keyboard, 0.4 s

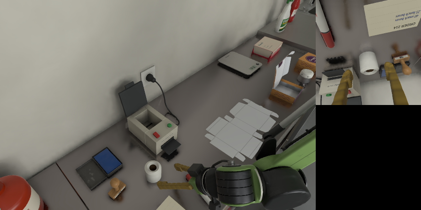R 36 657 356, -53 71 47, -67 -1 -74, 70. Camera 1631, 0 69 73, 100 1 0

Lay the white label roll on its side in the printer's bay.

> a15 f32 w15
